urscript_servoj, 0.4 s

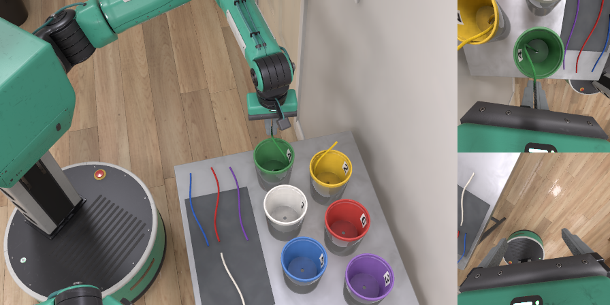R joints 92 41 -72 87 -90 109 -133, 644 -256 994, 0 0 -100, 0 -100 0, 110. L joints 111 52 -106 92 103 -90 -15, 624 342 954, 0 -1 -100, -79 -61 1, 4. Torso joints 507. Camera 1005 -273 1996, -35 41 -84, 83 56 -7
servoj([1.5984, 0.7116, -1.2499, 1.5221, -1.5682, 1.9088, -2.3275]) # right
rq_move(0) # right
servoj([1.9454, 0.9088, -1.8552, 1.5990, 1.8034, -1.5750, -0.2580]) # left
rq_move(247) # left
set_torso([0.507])

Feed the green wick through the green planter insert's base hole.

servoj([1.9383, 0.9142, -1.8563, 1.6033, 1.7972, -1.5683, -0.2588]) # left
rq_move(255) # left
